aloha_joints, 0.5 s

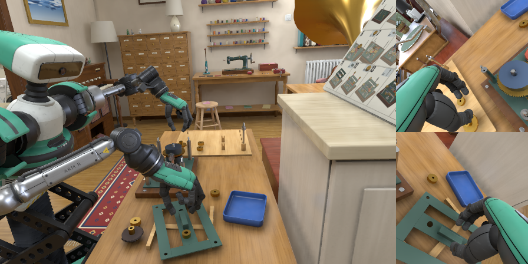R joints 88 68 -60 108 73 -69 21, 594 -261 59, 0 0 -100, 95 31 0, 29, tips 15 25 125, 23 69 125, 6 69 126, -10 40 66, -21 39 60. L joints 118 59 -82 122 73 -79 55, 536 145 126, 1 0 -100, -99 17 -1, 26, tips 15 -26 124, 24 -67 125, 7 -67 125, -10 -40 66, -21 -39 59. Torso joints 115. Base. Camera 690 -790 435, -8 94 -33, 100 7 -6
[2.065, 1.023, -1.434, 2.124, 1.272, -1.382, 0.960, 0.27, 0.015, -0.026, 0.124, 0.024, -0.067, 0.125, 0.007, -0.067, 0.125, -0.010, -0.040, 0.066, -0.021, -0.039, 0.059, 1.533, 1.180, -1.044, 1.887, 1.281, -1.196, 0.366, 0.30, 0.015, 0.025, 0.125, 0.023, 0.069, 0.125, 0.006, 0.069, 0.126, -0.010, 0.040, 0.066, -0.021, 0.039, 0.060, 0.115, 0.000, 0.000, 0.000]

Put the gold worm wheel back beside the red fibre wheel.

[1.983, 1.170, -1.457, 2.181, 1.209, -1.324, 0.951, 0.27, 0.015, -0.027, 0.124, 0.024, -0.067, 0.125, 0.007, -0.068, 0.125, -0.010, -0.040, 0.065, -0.021, -0.039, 0.059, 1.534, 1.180, -1.044, 1.888, 1.281, -1.196, 0.367, 0.30, 0.015, 0.025, 0.125, 0.023, 0.069, 0.126, 0.006, 0.069, 0.126, -0.010, 0.040, 0.065, -0.021, 0.039, 0.059, 0.115, 0.000, 0.000, 0.000]
